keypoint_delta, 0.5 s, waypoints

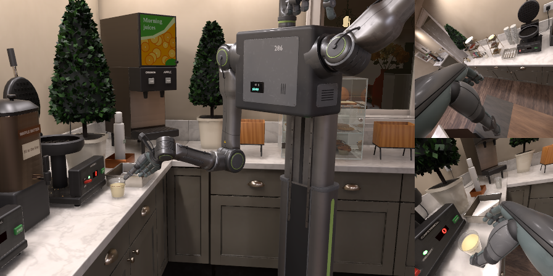R -315 443 1559, -74 67 9, 12 0 99, 93, tips 18 0 148, 25 111 149, 5 111 149, -15 111 145, -33 113 127. L 228 -114 876, 0 100 0, 79 0 62, 114, tips 18 13 147, 25 -124 148, 5 -124 149, -15 -125 145, -33 -123 122. Camera 547, 0 19 98, 100 0 0

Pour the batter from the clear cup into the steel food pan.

R465535505503500505500500493t500504500i500497500m500497500r500498500l500498501 L500500500500500499500500499
